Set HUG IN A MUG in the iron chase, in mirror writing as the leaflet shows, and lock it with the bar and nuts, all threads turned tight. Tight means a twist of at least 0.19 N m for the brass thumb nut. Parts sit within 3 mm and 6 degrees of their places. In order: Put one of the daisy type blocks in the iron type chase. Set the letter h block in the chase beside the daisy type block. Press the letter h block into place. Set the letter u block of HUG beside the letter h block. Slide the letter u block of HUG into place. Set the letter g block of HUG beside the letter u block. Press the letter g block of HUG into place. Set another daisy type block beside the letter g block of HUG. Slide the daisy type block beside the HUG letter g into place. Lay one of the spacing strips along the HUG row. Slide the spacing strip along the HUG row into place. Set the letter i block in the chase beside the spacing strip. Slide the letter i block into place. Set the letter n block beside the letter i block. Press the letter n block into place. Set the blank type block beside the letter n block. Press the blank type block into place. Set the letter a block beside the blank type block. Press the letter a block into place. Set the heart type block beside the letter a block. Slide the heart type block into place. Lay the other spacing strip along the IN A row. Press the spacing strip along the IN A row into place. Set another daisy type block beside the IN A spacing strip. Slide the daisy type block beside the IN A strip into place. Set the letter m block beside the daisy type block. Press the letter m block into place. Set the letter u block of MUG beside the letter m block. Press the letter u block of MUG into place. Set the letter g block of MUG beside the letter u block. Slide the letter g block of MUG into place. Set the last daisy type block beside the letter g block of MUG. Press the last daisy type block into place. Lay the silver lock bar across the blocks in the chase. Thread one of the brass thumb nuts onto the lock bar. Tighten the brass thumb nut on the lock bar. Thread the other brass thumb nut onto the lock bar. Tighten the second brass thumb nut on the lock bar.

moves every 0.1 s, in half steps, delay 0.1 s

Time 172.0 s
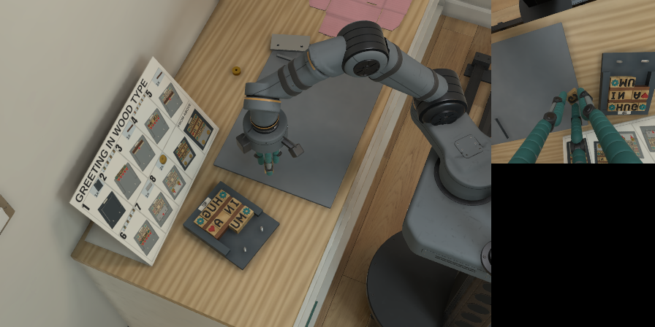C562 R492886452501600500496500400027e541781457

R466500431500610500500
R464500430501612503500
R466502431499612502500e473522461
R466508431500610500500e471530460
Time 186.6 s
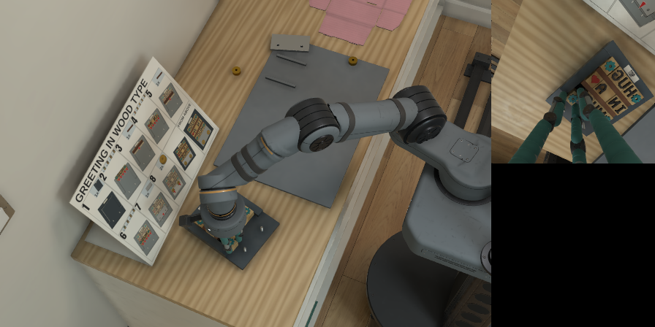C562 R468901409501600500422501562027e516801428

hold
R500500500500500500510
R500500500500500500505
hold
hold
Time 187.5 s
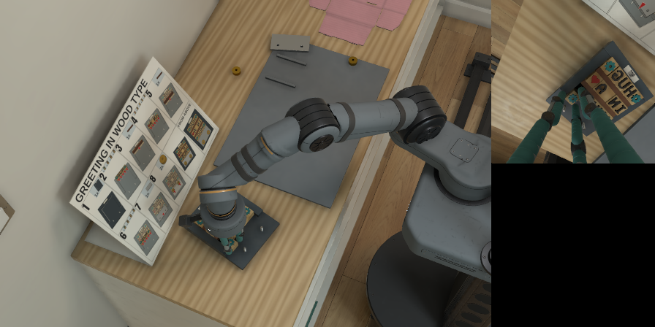C562 R467900409500600500422500562032e517801429

R527486478500500500514e522492496
R540494466e526494489
R548502459e526488480
R537512467
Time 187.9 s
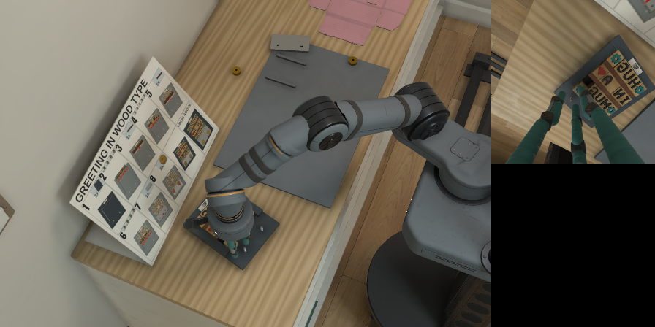C562 R473897404500600500421500562036e521798427

R521518481
R508518497
R499516506500500500500
R490508511
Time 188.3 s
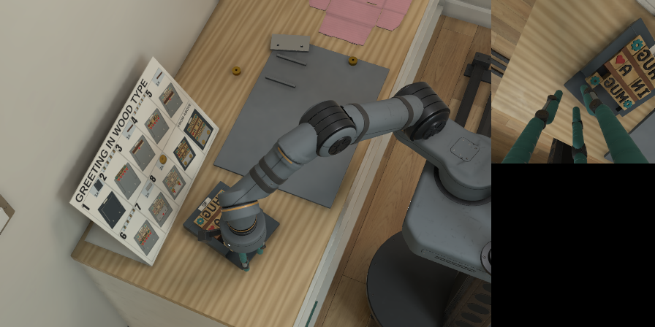C562 R478900399500600500421500562046e523798424

R484502514
R481500515
R482500513
R487500509
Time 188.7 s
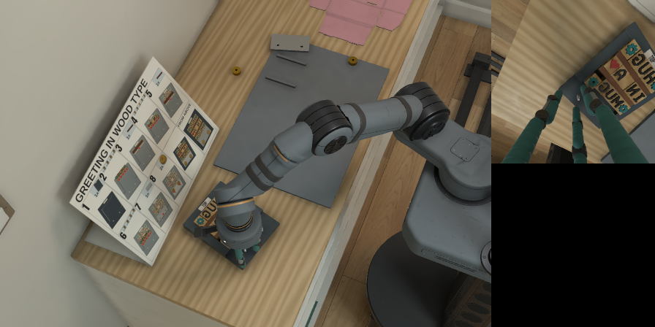C562 R476901402500600500421500562046e522799426

R494500504
R501500498
R506500496
R506500496
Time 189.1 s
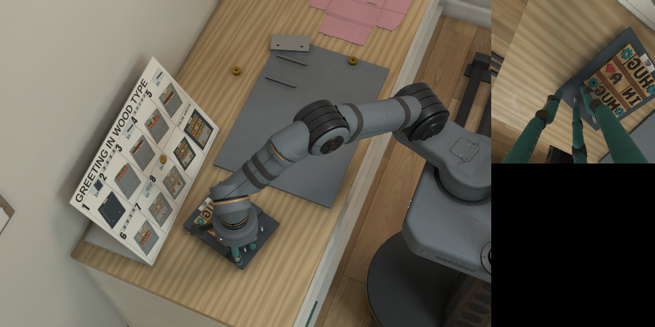C562 R474901403500600500421500562046e521800426

hold
hold
hold
R500478500
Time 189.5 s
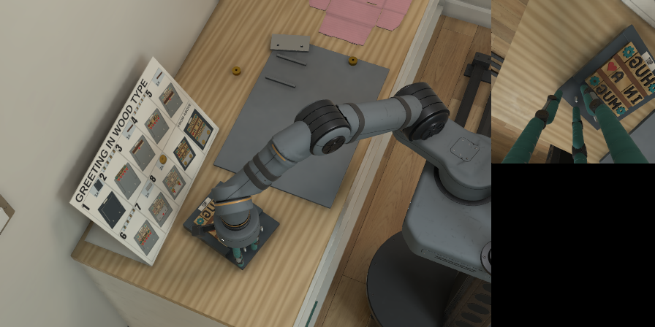C562 R475901403500600500421500562046e521799426

R502454501
R502440510500502500500
R503438524500504500540
R510454552501510498540
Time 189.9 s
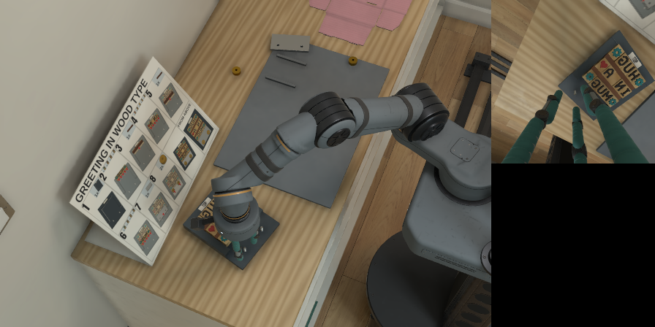C562 R475891404499600500422500563046e523795427

R517476581501514498540
R521490605500520500540
R525496623500524500535
R527500628501524498500
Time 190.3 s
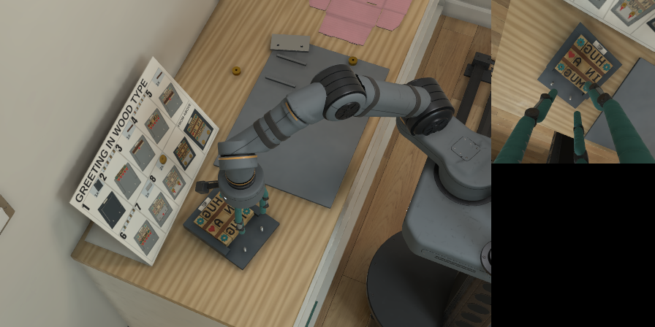C562 R479886423499600500431499572072e529788439

R526500630501524498500
R526500630501524498500
R526500630500524500500e532496574
R526500630500524500500e530502574
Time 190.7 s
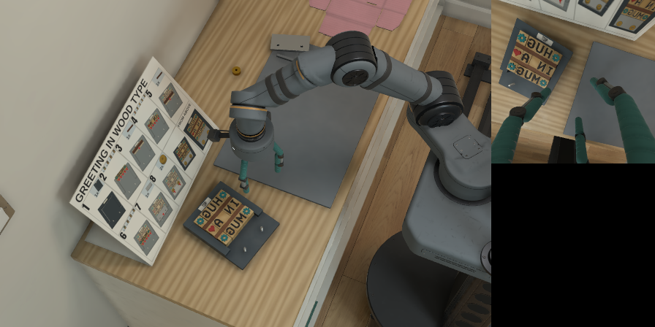C562 R485886452500600500445500583094e536784455

R526500630501524498500
R526500630501524498500
R524500629500524500500
R526500630502526501500
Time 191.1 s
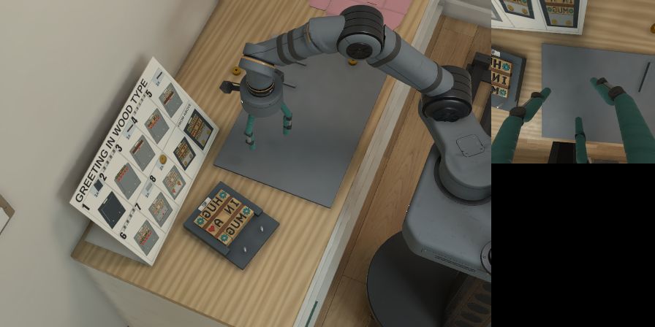C562 R491886481500600499461501592094e542784471

R528500631502526501500
R526500630502524501500
R523500631503524499500
R524506629503524499500
